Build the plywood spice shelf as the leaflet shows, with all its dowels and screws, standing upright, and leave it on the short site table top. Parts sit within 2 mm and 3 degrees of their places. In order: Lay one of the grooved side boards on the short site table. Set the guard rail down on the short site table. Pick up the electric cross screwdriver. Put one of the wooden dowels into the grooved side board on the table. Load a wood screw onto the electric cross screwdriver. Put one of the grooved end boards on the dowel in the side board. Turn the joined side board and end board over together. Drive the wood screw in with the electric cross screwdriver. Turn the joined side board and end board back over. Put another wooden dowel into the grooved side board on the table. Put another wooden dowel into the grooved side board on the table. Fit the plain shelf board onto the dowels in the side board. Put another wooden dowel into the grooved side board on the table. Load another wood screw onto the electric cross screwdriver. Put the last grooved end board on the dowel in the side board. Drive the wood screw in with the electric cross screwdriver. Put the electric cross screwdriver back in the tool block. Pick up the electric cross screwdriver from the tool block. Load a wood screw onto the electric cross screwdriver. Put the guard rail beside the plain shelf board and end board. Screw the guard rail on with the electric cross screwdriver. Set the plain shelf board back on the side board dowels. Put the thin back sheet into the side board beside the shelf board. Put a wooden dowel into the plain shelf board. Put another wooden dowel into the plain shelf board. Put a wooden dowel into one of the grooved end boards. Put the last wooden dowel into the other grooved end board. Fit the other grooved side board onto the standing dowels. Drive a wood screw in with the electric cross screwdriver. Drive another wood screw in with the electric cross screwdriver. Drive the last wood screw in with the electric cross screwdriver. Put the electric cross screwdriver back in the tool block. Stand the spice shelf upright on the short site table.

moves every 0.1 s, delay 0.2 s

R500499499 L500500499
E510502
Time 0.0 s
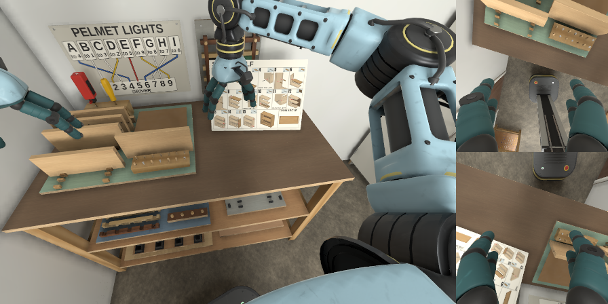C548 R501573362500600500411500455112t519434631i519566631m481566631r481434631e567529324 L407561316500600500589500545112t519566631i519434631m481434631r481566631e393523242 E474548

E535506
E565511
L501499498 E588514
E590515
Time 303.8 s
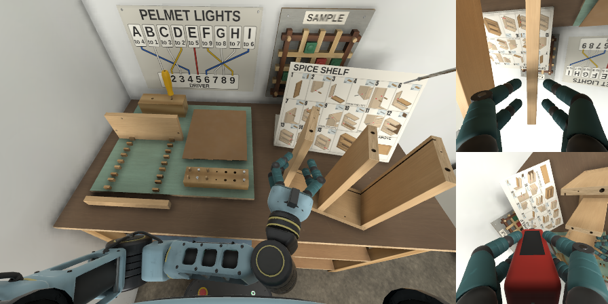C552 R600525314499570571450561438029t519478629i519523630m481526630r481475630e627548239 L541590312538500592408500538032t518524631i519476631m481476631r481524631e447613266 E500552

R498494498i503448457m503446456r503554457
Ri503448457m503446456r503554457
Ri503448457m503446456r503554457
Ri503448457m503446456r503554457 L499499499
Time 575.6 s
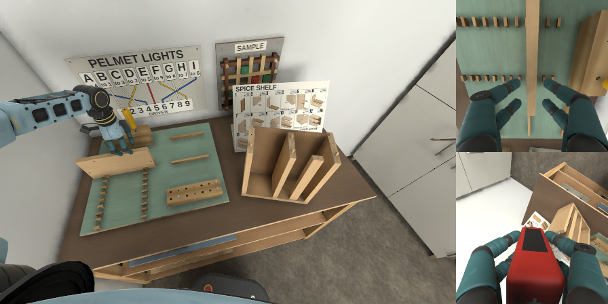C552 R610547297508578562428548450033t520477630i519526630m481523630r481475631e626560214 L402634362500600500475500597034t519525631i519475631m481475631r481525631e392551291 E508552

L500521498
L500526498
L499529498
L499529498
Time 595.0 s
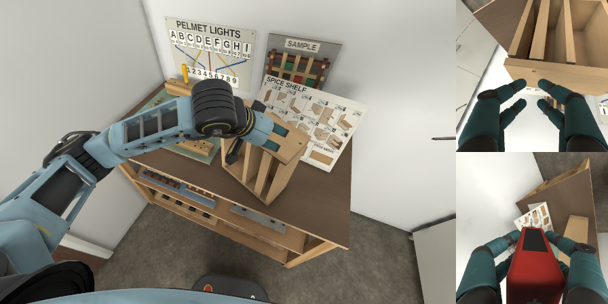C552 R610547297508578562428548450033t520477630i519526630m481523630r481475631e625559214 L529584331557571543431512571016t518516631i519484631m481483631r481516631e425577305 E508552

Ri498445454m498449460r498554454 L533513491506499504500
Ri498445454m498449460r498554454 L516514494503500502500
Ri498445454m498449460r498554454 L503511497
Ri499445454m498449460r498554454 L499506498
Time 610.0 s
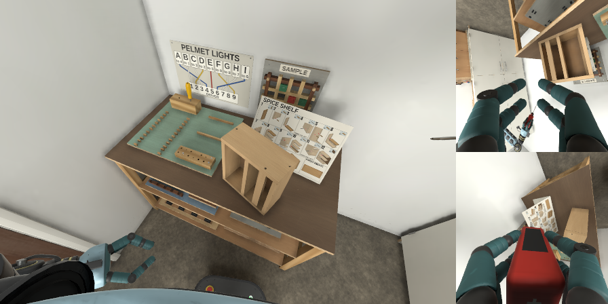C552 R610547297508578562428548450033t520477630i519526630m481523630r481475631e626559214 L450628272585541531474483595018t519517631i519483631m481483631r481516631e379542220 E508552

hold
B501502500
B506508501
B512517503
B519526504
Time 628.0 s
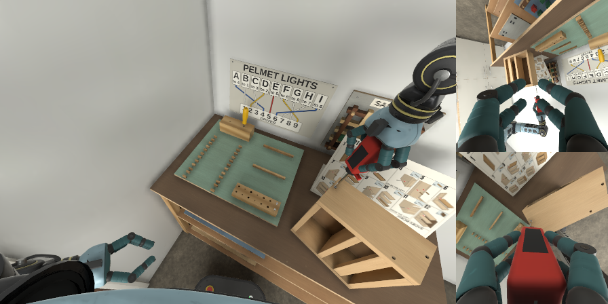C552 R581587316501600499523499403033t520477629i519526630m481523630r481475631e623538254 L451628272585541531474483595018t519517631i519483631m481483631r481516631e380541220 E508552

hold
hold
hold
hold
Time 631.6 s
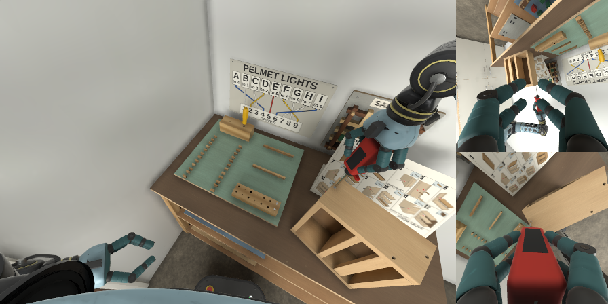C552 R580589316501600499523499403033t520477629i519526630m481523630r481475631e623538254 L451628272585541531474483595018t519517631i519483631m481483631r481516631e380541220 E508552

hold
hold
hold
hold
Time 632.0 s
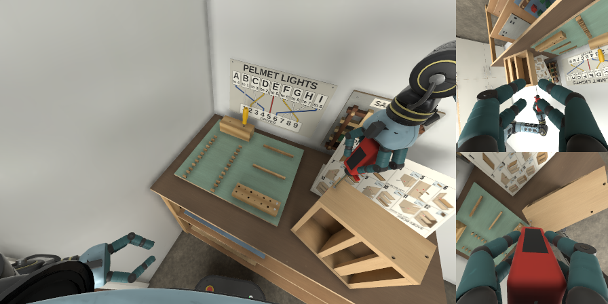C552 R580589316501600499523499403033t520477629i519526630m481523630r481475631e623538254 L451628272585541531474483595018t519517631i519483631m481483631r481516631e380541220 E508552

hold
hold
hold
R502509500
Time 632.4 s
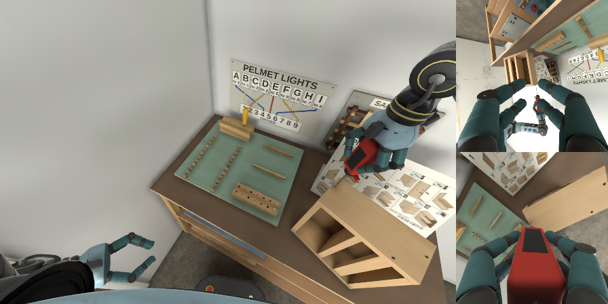C552 R580589316501600499523499403034t520477629i519526630m481524630r481475631e623538254 L451628272585541531474483595018t519517631i519483631m481483631r481516631e380541220 E508552

hold
hold
hold
hold
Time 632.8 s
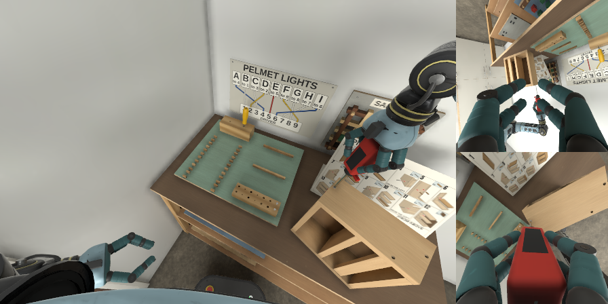C552 R580589316501600499523499403034t520477629i519526630m481524630r481475631e623538254 L451628272585541531474483595018t519517631i519483631m481483631r481516631e380541220 E508552

R503503500
R503496500
R502484500
R501473499
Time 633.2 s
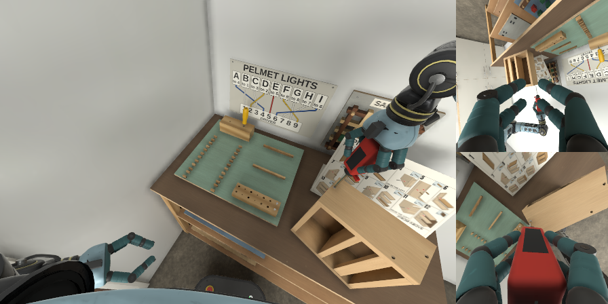C552 R580589316501600499523499403033t520477629i519526630m481523630r481475631e623538254 L451628272585541531474483595018t519517631i519483631m481483631r481516631e380541220 E508552

R500474498
R499484497
hold
hold
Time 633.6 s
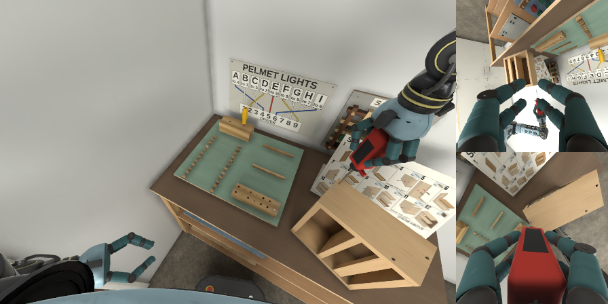C552 R580582316500600498522498402033t520477629i519527630m481523630r481475631e622537253 L450628272585542531474483595018t519517631i519483631m481483631r481516631e379541219 E508552

hold
hold
hold
R493506504500499499500
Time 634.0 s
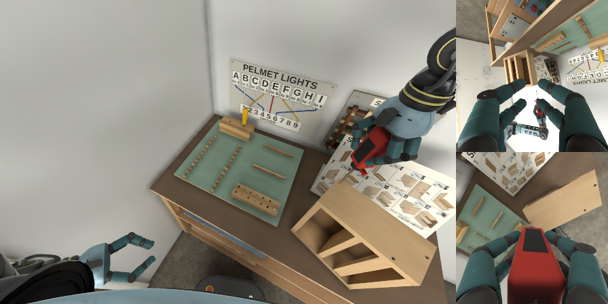C552 R580581316500600498522498402033t520477629i519527630m481523630r481475631e622536254 L451628272585542531474483595018t519517631i519483631m481483631r481516631e379541219 E508552

R485514510500497498500
R475528517500495497500
R469540520499493497500
R466550518500492498500e482507534
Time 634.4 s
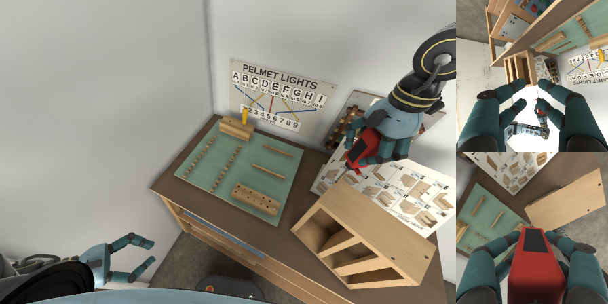C552 R578583318501600498523497403033t520477629i519527630m481523630r481475631e621536257 L450628272585542531474483595018t519517631i519483631m481483631r481516631e379541220 E508552

R467555513500492499500e483509530
R468558506501493501500
R470559501501493501500
R471559497501493502500
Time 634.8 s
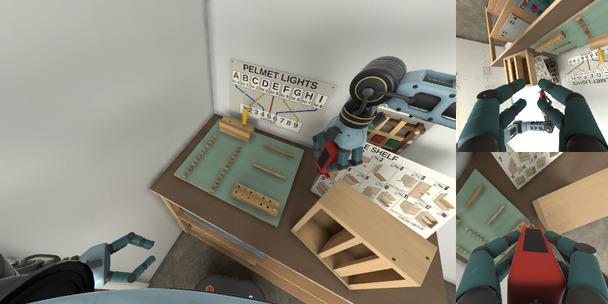C552 R567602324505600497532495405033t520477629i519527630m481523630r481475631e615538267 L451628272585542531474483595018t519517631i519483631m481483631r481516631e380541219 E508552

R472560495500493502500
R472560494500493503500
R473560494501493503500
R478555494501495503500e483523516
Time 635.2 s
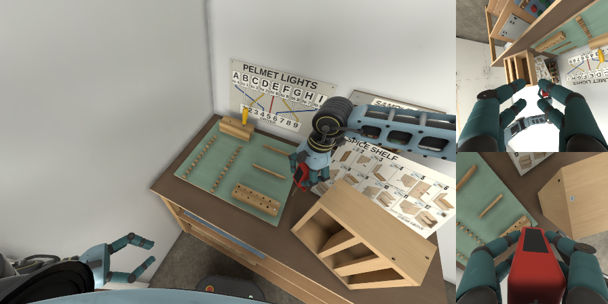C552 R556623324504600496540495408033t520477629i519527630m481523630r481475631e610545276 L451628272585542531474483595018t519517631i519483631m481483631r481516631e380541219 E508552

R484548495501496502500
R492535496
R497524497
R500513498
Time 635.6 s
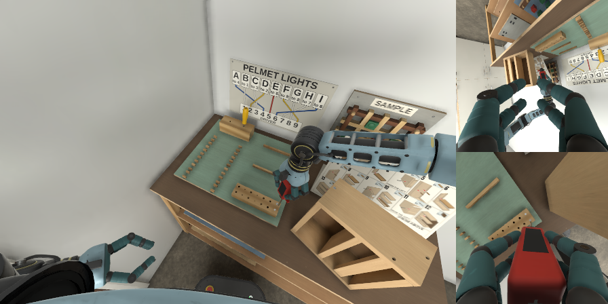C552 R549642323502600496545496411033t520477629i519527630m481523630r481475631e604553282 L451628272585542531474483595018t519517631i519483631m481483631r481516631e380541219 E508552

hold
hold
hold
R501500499
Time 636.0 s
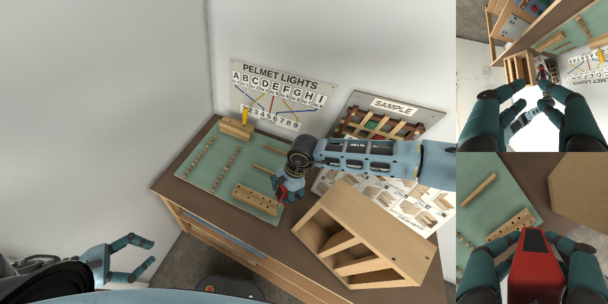C552 R549647322501600497546497411033t520477629i519527630m481523630r481475631e602556283 L451628272585541531474483595018t519517631i519483631m481483631r481516631e380541219 E508552

R501502499
R501505499
R500507499
R500507499
R500506499
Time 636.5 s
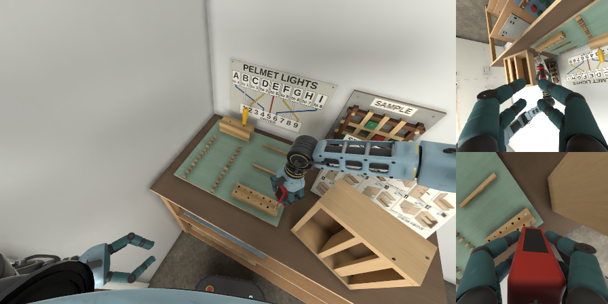C552 R549648323501600497546497411033t520477629i519527630m481523630r481475631e602557283 L451628272585541531474483595018t519517631i519483631m481483631r481516631e380541219 E508552

R501504499
R501502499
hold
R501502499
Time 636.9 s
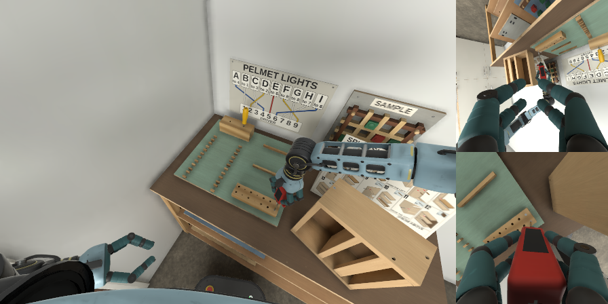C552 R549650323501600497546497411033t520477629i519527630m481523630r481475631e601558283 L451628272585541531474483595018t519517631i519483631m481483631r481516631e380541219 E508552

hold
hold
hold
hold
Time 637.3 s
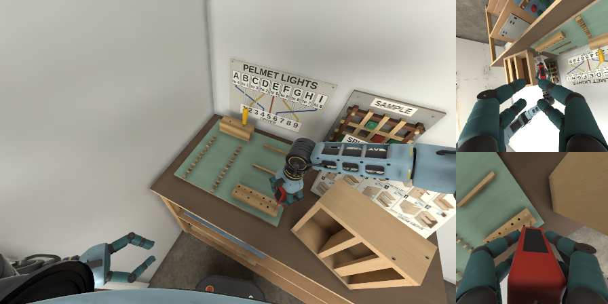C552 R549650323501600497546497411033t520477629i519527630m481523630r481475631e601559283 L451628272585541531474483595018t519517631i519483631m481483631r481516631e380541220 E508552

R501497499
R501493499
R501487499
R500482499
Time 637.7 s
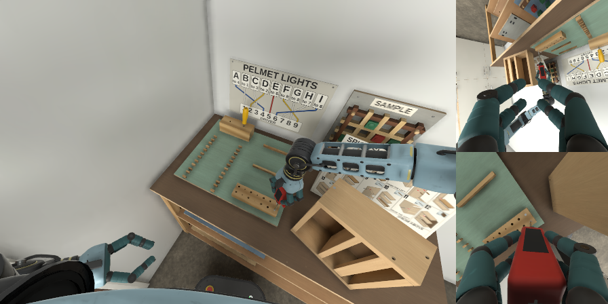C552 R549650323501600497546497411033t520477629i519527630m481523630r481475631e601558283 L451628272585541531474483595018t519517631i519483631m481483631r481516631e380541219 E508552

R500478498
R500477498
R501477499
R501479499
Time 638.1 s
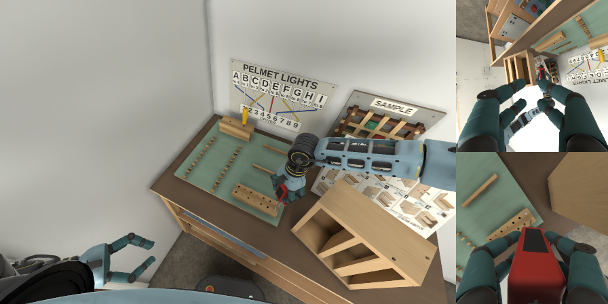C552 R549644323501600497546497411033t520477629i519527630m481523630r481475631e603556282 L451628272585541531474483595018t519517631i519483631m481483631r481516631e380541219 E508552

R500485499
R500492499
hold
hold
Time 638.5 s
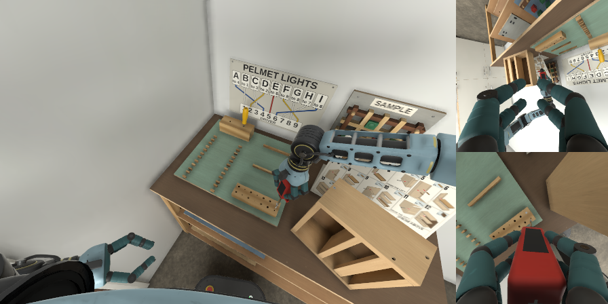C552 R549638323501600497546497411033t520477629i519527630m481523630r481475631e604553281 L451628272585541531474483595018t519517631i519483631m481483631r481516631e380541219 E508552

hold
R501488497
R502475496
R503456494
R504444492
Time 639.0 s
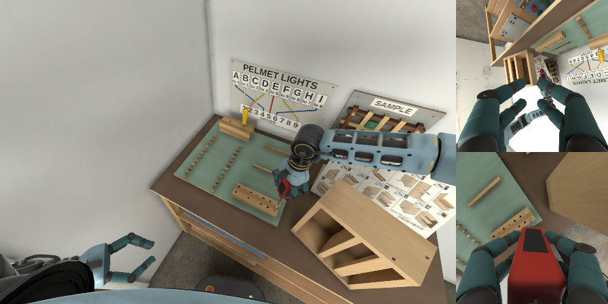C552 R549638323501600497546497411033t520477629i519527630m481523630r481475631e604553281 L451628272585541531474483595018t519517631i519483631m481483631r481516631e380541219 E508552

R504435492e512472486
R504433491e510471486
R504432491e508471486
R504432491e506474487
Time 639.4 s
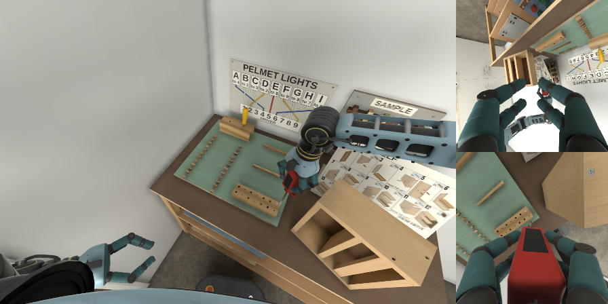C552 R550621321501600498546498411033t520477629i519527630m481523630r481475631e608545277 L451628272585541531474483595018t519517631i519483631m481483631r481516631e380541219 E508552

R505432492e504476488
R505432492e503476488
R505432491
R504434491
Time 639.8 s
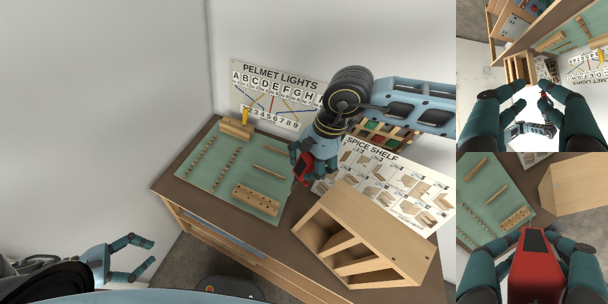C552 R551598318501600498546498411033t520477629i519527630m481523630r481475631e611536272 L451628272585541531474483595018t519517631i519483631m481483631r481516631e380541219 E508552

R504443492
R503456494
R502473496
hold
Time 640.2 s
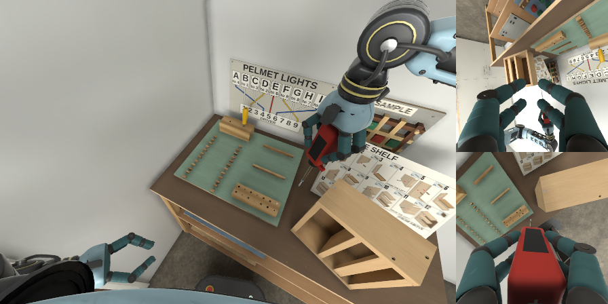C552 R553575316501600498546498411033t520477629i519527630m481523630r481475631e611529269 L451628272585541531474483595018t519517631i519483631m481483631r481516631e380541220 E508552

hold
hold
hold
B500500499
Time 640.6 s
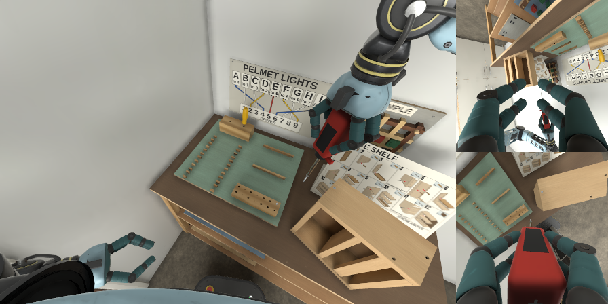C552 R553569315501600497546497411033t520477629i519527630m481523630r481475631e611527269 L451628272585541531474483595018t519517631i519483631m481483631r481516631e380541220 E508552

B499497490
B498492474
B497488456
B495485443
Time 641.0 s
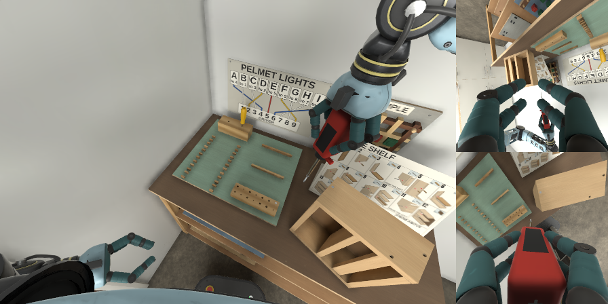C552 R553569315501600497546497411033t520477629i519527630m481523630r481475631e611527269 L451628272586541531474483595018t519517631i519483631m481483631r481516631e380541218 E508552

B494482436
B495482436
B496484443
B496488457
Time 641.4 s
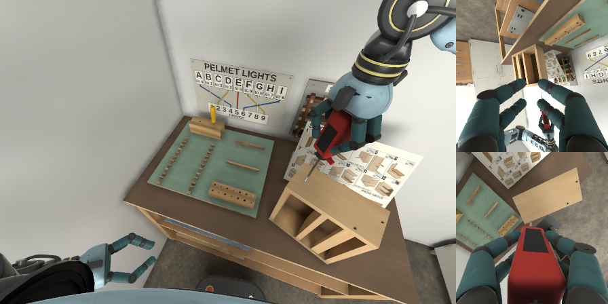C552 R554569315501600497546497411033t520477629i519527630m481523630r481475631e611527268 L451628272585541531474483595018t519517631i519483631m481483631r481516631e380541219 E508552

B497493475
hold
hold
hold
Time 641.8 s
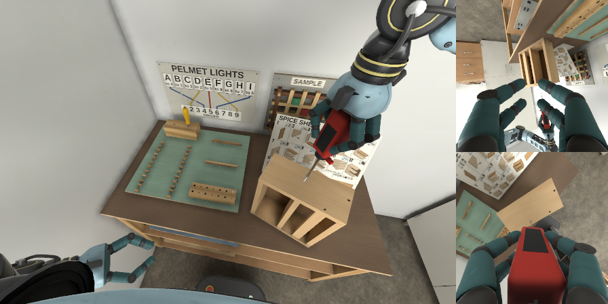C552 R553569315501600497546497411033t520477629i519527630m481523630r481475631e609527269 L450628272585542531474483595018t519517631i519483631m481483631r481516631e378541219 E508552

hold
hold
hold
hold
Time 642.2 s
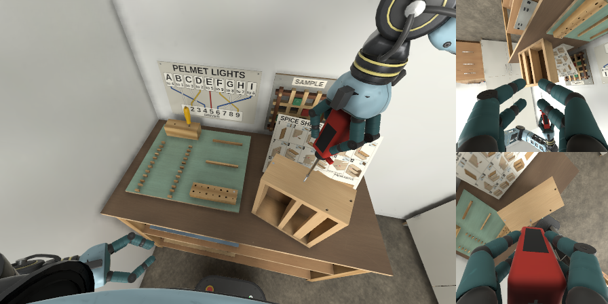C552 R553569315501600497546497411033t520477629i519527630m481523630r481475631e611527268 L451628272586541531474483595018t519517631i519483631m481483631r481516631e380541219 E508552

hold
hold
R507499491
R516501482500499500500
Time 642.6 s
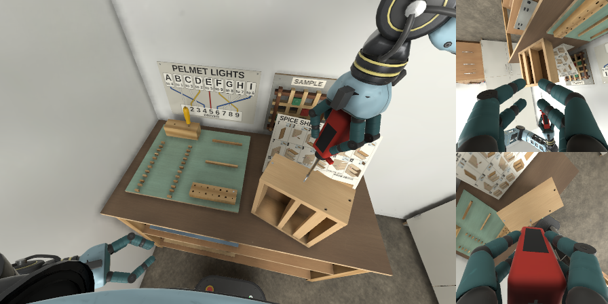C552 R553569315501600497546497411033t520477629i519527630m481523630r481475631e611527269 L450628272585542531474483595018t519517631i519483631m481483631r481516631e379541220 E508552

R529502470500498500500
R536504462
R535509463500498500500
R528515470500498500500
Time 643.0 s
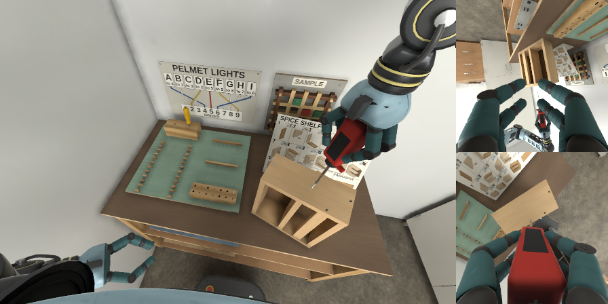C552 R559570309501600498547497412033t520477629i519527630m481523630r481475631e615529263 L451628272585541531474483595018t519517631i519483631m481483631r481516631e380541219 E508552

R517517482
R507516492499499500500
R501510498
R499504499
